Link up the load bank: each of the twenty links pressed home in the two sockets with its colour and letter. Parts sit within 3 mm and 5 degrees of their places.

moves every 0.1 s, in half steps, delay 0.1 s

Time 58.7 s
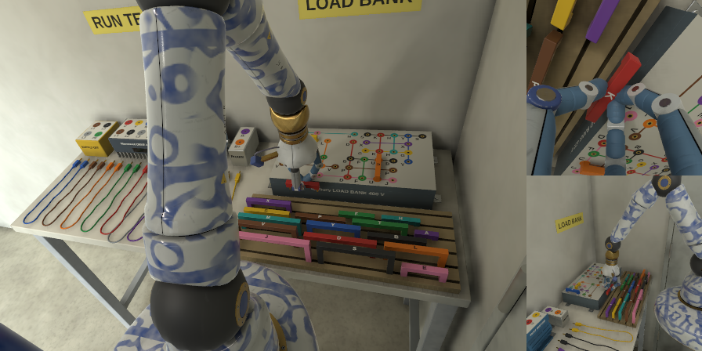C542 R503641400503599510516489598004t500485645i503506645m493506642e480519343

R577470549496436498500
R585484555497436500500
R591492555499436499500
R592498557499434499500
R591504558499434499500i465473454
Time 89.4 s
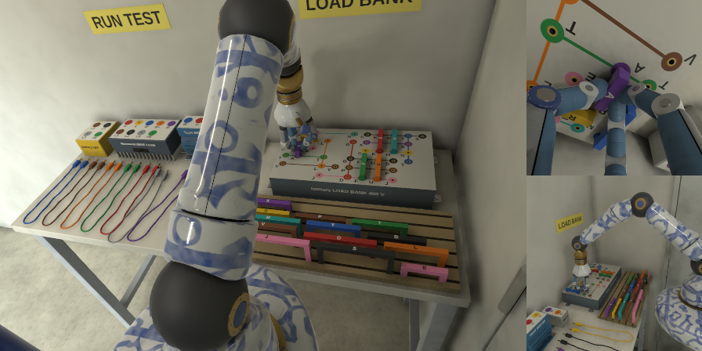C542 R499647433501600503403501524004t500485644i503506645m494506643e491540363

R501500501t500535474
hold
R501502501500500500500
hold
hold
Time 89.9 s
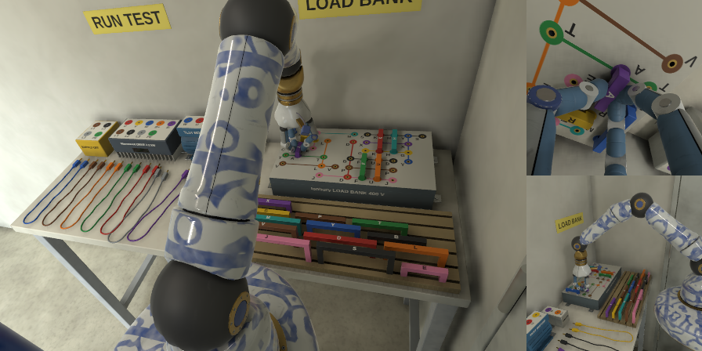C542 R499646433501600503403501523004t500485644i503506645m494506644e491540363

hold
R500500500t500520489i477484480m522485482
Rt500499500i499500500m501500500
R500498500i501500500m499500500
Rt500499500i501500500m499500500
Rt500499499i501500499m499500499
Rt500498499i501500499m499500499
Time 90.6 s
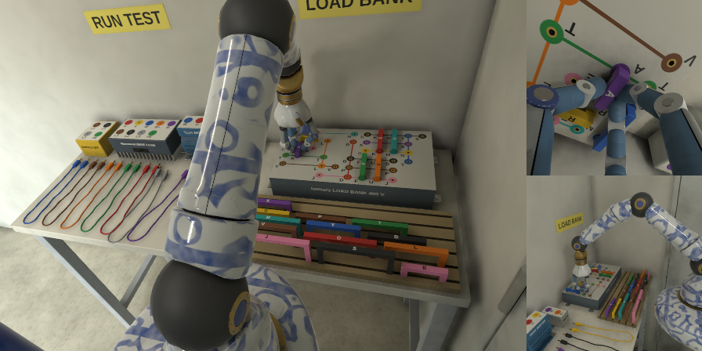C542 R499646433501600503403501524010t500482645i505508646m492508645e491540363

R500494500t500494501i509503500m493503501
R500488497500502500500t500493501i515504500m492503501
R496482490500512500500t500495502i515503501m492502502
R488480481499526499500t500501501i506500501m497500502
R480484469497544500500t500503501i500498501m499499501
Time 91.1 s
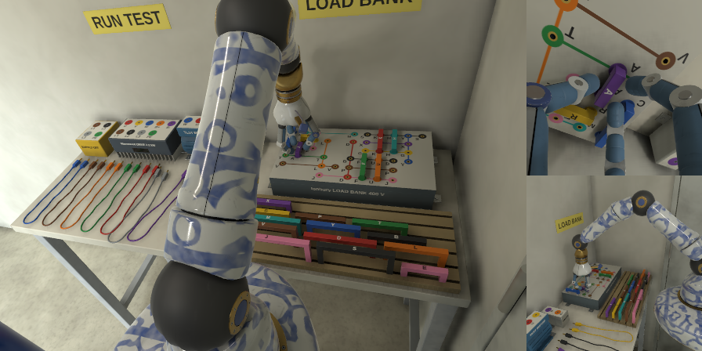C542 R498643431502600502405501533028t500476646i520511646m483510646e489537361

R475490458497556500500t500504500i497498500
R473494449497560500500t500503499i496498498m504497498
R469496445497560500500t500510496i487493494m513492494
R469500442497562500500t500501499i498499499m502499499
R469500442497562500500t500506498i492496497m507496497
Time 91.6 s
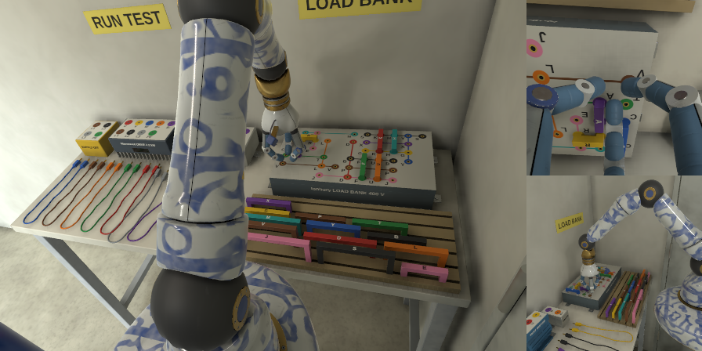C542 R491641418503600500436502577009t500484644i510506643m491505643e481528355

R467502443497562500500t500496502i506504503m493504503
R469502445496562501500
R470504446496562501500m493504503
R473506449497560500500t500499501
R475508455497560500500
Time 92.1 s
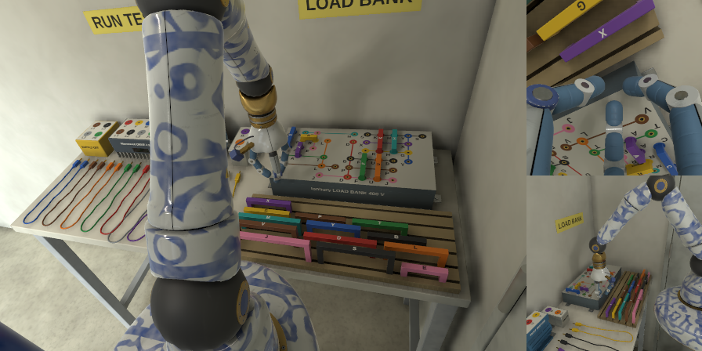C542 R482642403501600497488503599021t500481646i516510646m484509646e473521348

R479508459497560500500
R484510471497552500500
R489512483499538501500
R495510491499522501500
hold
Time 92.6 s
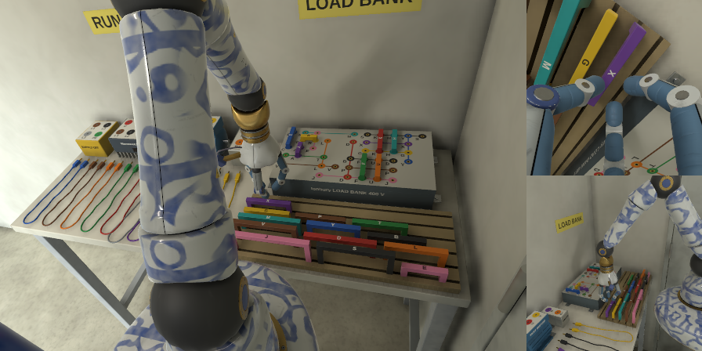C542 R479645397500600496528504596022t500481646i516510646m484509646e469520347

hold
hold
R500520500
R500540500
R499542501
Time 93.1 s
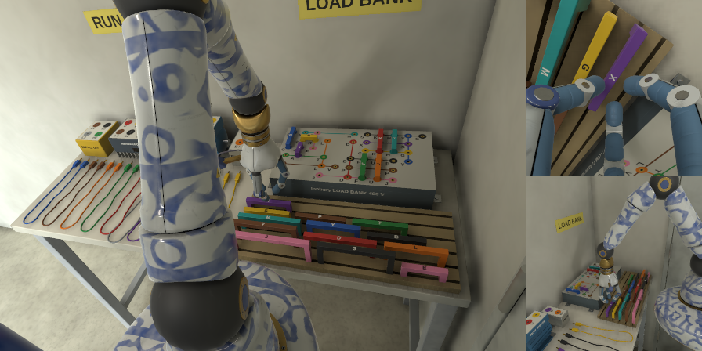C542 R479649397500600495529504596022t500481646i516510646m484509646e470522350

R499530501t500502500i499499500m502499500
R500518500t500505500i497498500m504498500
R501510501
Rt500499500i497498500m504497500
Ri497498501m499500500
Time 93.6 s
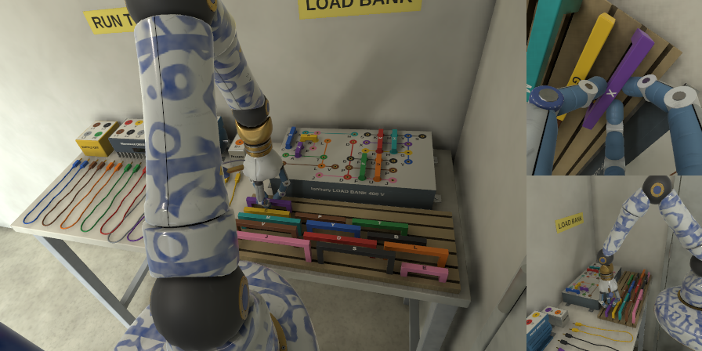C542 R479654397500600496528504596017t500483647i514509646m487508647e470525353

Ri496497500
Ri496497500
R500500500t500501500
Rt500516492i482489488m519488488
Rt500531481i467480469m535479470
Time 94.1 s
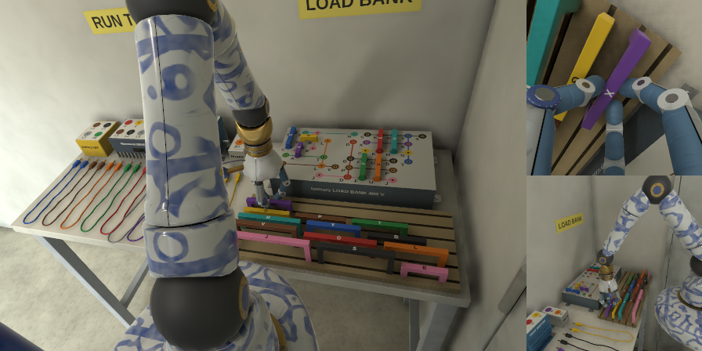C542 R479654397500600496528504596012t500482646i509506646m489507645e470525353

Rt500539470i460476452m541476455
R501492501t500537471i464477456m536477459
R501484501
R501476501t500536473
R503468503i465476457
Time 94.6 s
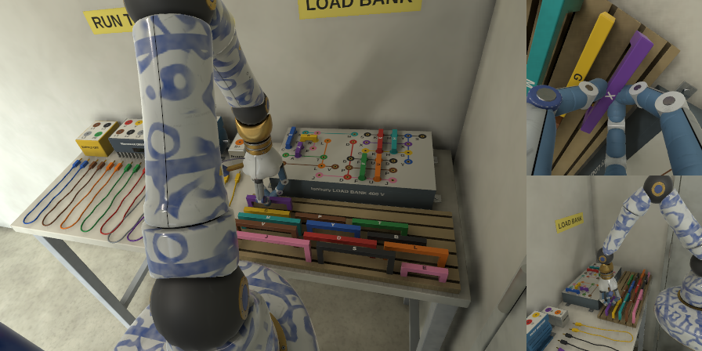C542 R479651397500600496528504596004t500485645i504506643m495506643e470523351

R511456506
R526446511
R560446524
R592450538501500499500
R612460549
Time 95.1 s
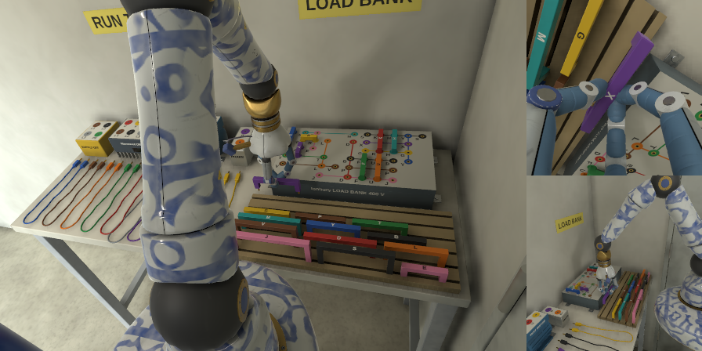C542 R491638402500600496528504596004t500485645i504506643m494506643e474520347

R621466552501500499500
R625474554
R631480554504500499500
R629484553
R629488556
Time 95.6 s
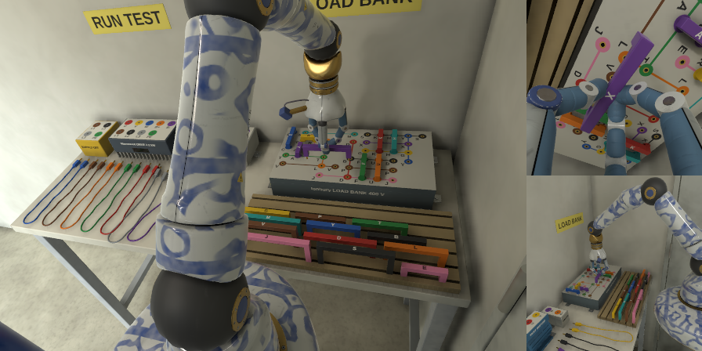C542 R524631416500600497528502596004t500485645i504506643m494506643e489530355

R626494555504500499500
R625500554
R613510546
R589522538503500497500
R555530525
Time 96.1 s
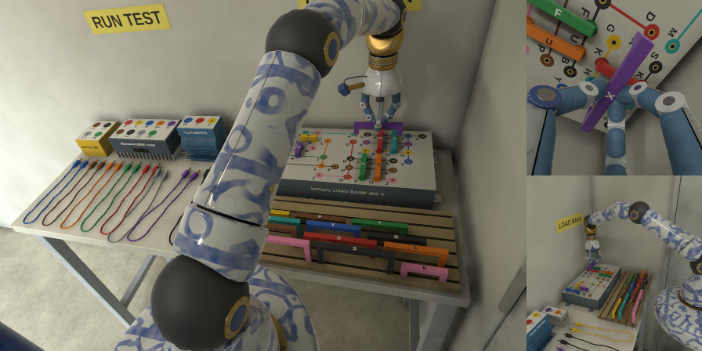C542 R554633429500600498528501596004t500485645i504506643m494506643e507554365

R525530512503500497500
R507520505
R501508501
hold
hold
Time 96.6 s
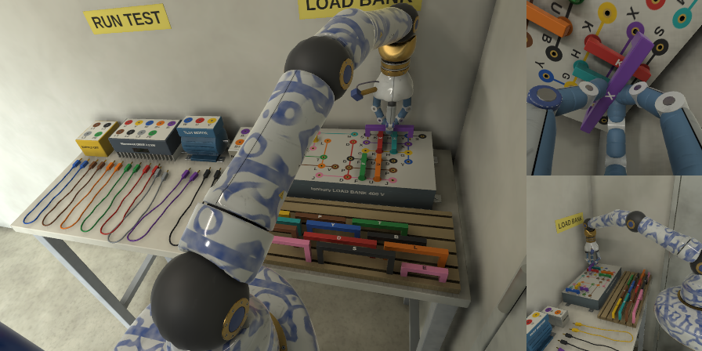C542 R558637430501600500528500596004t500485645i504506643m494506643e509560366

hold
hold
hold
R499498501
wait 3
R500502500497500503500
R500506500493498507500
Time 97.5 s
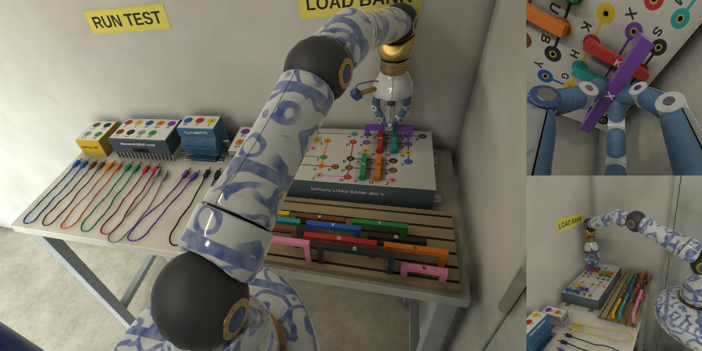C542 R557637431501600499528500596004t500485645i504506643m494506643e509561366

R500510497491498508500
R500510497
R499506499
R500508500
R500510500
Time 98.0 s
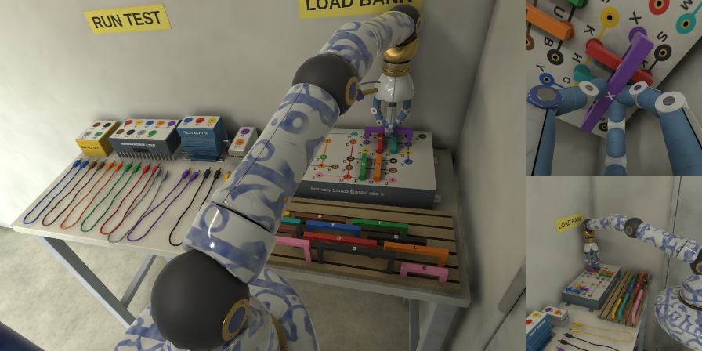C542 R557639430497600495527506596004t500485645i504506643m494506643e511568368

R500510500
R500510500
R501512501
R500514500
R500514500
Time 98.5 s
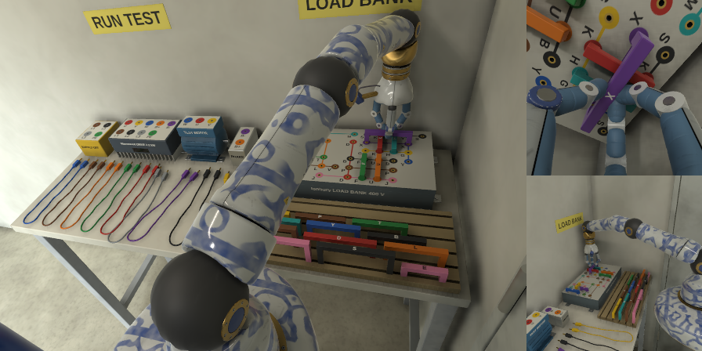C542 R557641430497600495526506596004t500485645i504506643m495506642e511569368

R500516500
R501520501
R501524501
R501524501
R501526499i465476458
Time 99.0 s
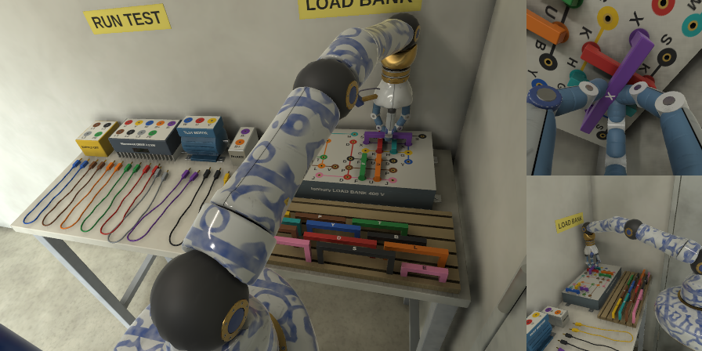C542 R557643430498600495526505596004t500485645i504506643m495506642e511570368

R501530501
R501502501m534477461
hold
hold
hold
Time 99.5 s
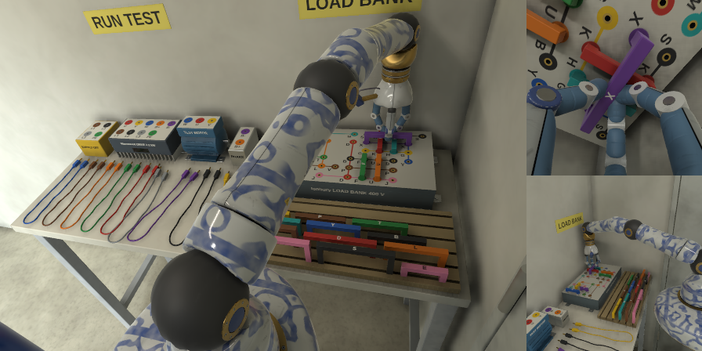C542 R557643431497600495526506596004t500485645i504506643m495506642e511570368

hold
hold
R500502500t500528481i471480470m528481472
R501500499t500510495i488492492m511493493
Rt500499500i500500501m500500501
R501500499t500499500i501500500m499500500
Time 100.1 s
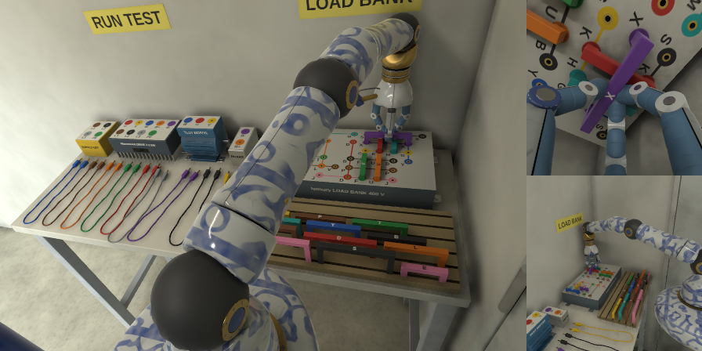C542 R557643431497600495526506596006t500484645i505506644m494506643e511569368

Rt500499499i501500499m499500499
R500500500t500499499i501500499m499500499
R500494500t500498499i502501499m498501499
R500486500t500498500
R500472497m499500500
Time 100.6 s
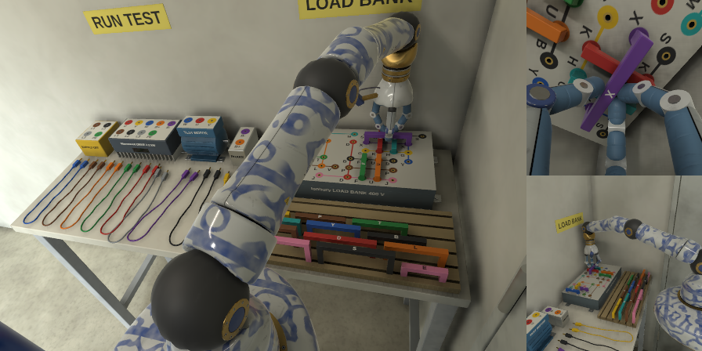C542 R557641431497600495527506596013t500480644i508508643m491508642e511569368

R498460491t500498502i509501503m492501504
R487454465t500498501i506499502m494500503
R477458437t500498502i507501503m494501504
R468476405499500499500t500501500i500499500m500499500
R463498382t500509497i490494495m511494495
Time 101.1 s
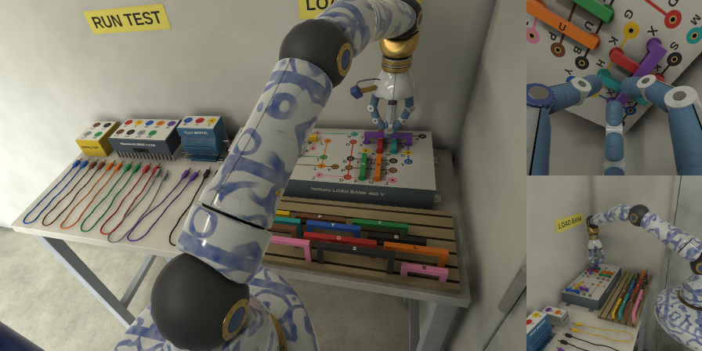C542 R554632418498600496527505596022t500478646i515509646m485509646e506546360

R459514372499500499500t500503500i502501501m499501500
R458524371t500505498i495497497m505497497
R459532372497502500500t500497502i507504503m493504503
R462536378
R468534394
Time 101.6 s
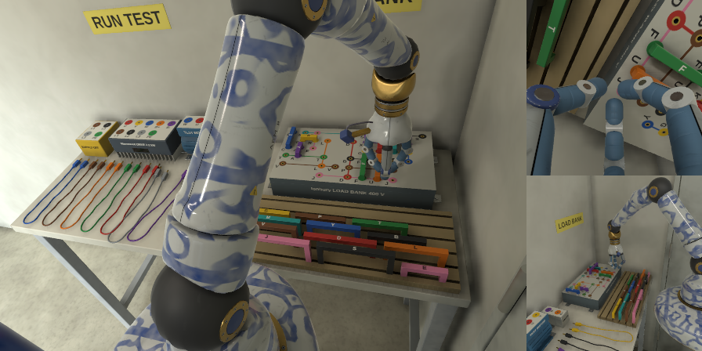C542 R543638385499600496528504596018t500482646i514508645m486508646e498525342

R473534411497500500500
R480530440
R489524464
R496514484
R499506496500500500500
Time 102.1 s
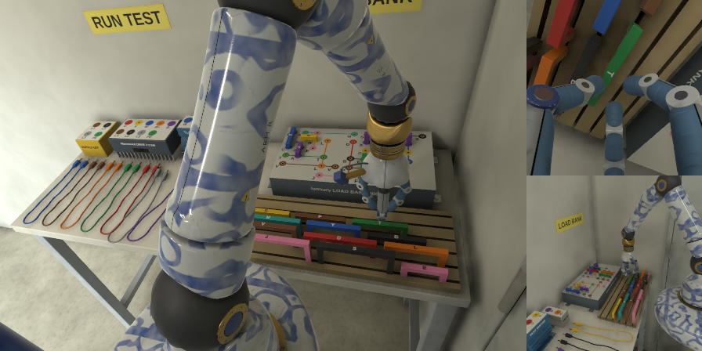C542 R539645370500600495528505596022t500481647i516509646m484510646e497522338

hold
hold
R500520500500502500500
R500538500
R500540500
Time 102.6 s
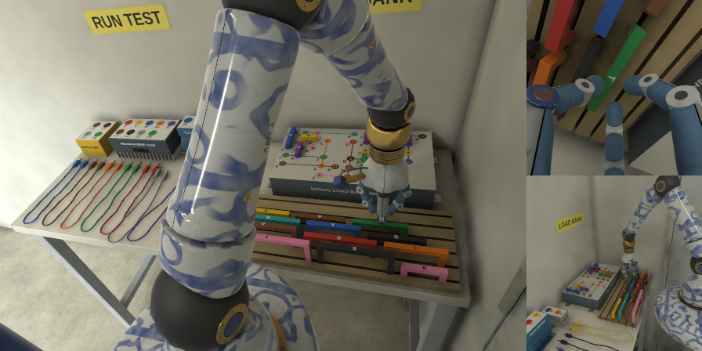C542 R539649370500600495529505596022t500481647i516509646m484510646e499524340

R500530500t500503500i498499500m502499500
R499518501t500505500i496498500m504498500
R500508503t500505500
R500504503t500499500i496497500m504497500
Rt500499500i501500500m505497500
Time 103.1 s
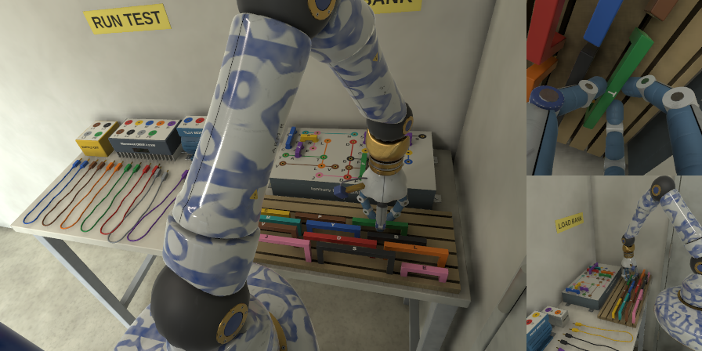C542 R539654370500600495529505596016t500483647i513508647m487509647e501526342

Rm505496500
Rm505496500
Rt500501499m506496499
Rm506496499
Rt500510496i490494495m511493493
